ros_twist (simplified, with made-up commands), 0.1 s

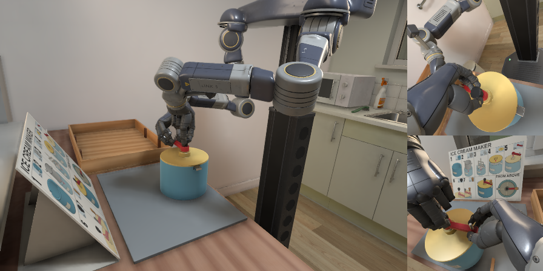R 423 -45 155, -1 77 -64, 100 1 0, 10, tips 16 31 124, 24 57 125, 6 57 125, -10 43 56, -22 42 51. L 419 34 186, 0 0 -100, 68 73 0, 20, tips 14 -29 124, 23 -64 125, 6 -65 124, -10 -43 56, -22 -42 51. Base. Camera 772 688 445, -51 -80 -31, -85 52 5

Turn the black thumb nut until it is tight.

right_twist: {linear: {x: 0.000, y: 0.000, z: 0.000}, angular: {x: 0.00, y: 0.00, z: 0.00}}
right_gripper: {position: 0.000}
right_thumb: {thumb_x: 0.000, thumb_y: 0.000, thumb_z: 0.000}
right_index: {index_x: 0.000, index_y: 0.000, index_z: 0.000}
right_middle: {middle_x: 0.000, middle_y: 0.000, middle_z: 0.000}
right_ring: {ring_x: 0.000, ring_y: 0.000, ring_z: 0.000}
right_little: {little_x: 0.000, little_y: 0.000, little_z: 0.000}
left_twist: {linear: {x: 0.000, y: 0.000, z: 0.000}, angular: {x: 0.00, y: 0.00, z: 0.00}}
left_gripper: {position: 0.005}
left_thumb: {thumb_x: 0.000, thumb_y: 0.000, thumb_z: 0.000}
left_index: {index_x: 0.004, index_y: 0.011, index_z: -0.003}
left_middle: {middle_x: 0.000, middle_y: 0.000, middle_z: 0.000}
left_ring: {ring_x: 0.000, ring_y: 0.000, ring_z: 0.000}
left_little: {little_x: 0.000, little_y: 0.000, little_z: 0.000}
cmd_vel: {linear: {x: 0.000, y: 0.000}, angular: {z: 0.00}}
